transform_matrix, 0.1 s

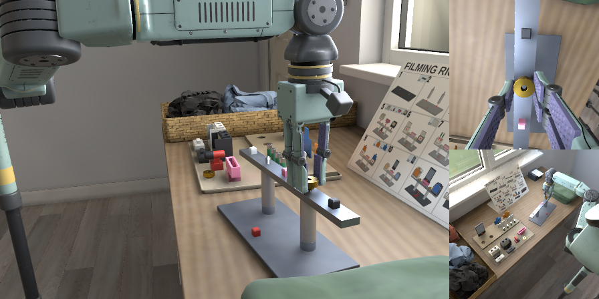R 702 -344 140, 0 1 -100, -98 -19 0, 27. Base. Camera 464 -927 376, 17 94 -29, 98 -20 -5
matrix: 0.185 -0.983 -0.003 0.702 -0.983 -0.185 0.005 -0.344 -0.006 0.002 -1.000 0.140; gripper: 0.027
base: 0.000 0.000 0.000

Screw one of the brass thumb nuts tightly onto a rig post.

matrix: -0.263 -0.965 0.004 0.704 -0.965 0.263 -0.002 -0.345 0.001 -0.004 -1.000 0.139; gripper: 0.018
